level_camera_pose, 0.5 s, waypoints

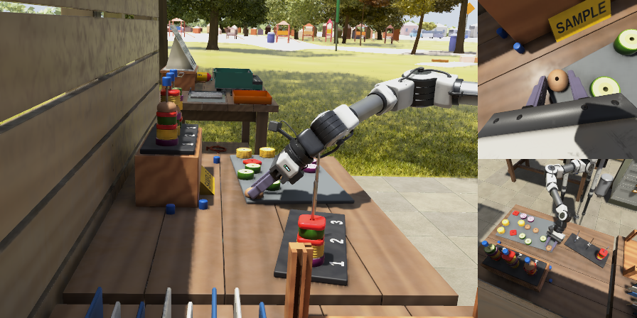R 52 375 1118, -69 71 14, 19 -1 98, 41. Base. Camera 403, 1 26 97, 100 -3 0
R513594530431571514519499598041 B500500500

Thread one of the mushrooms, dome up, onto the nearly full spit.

R513584529431571514519499598039
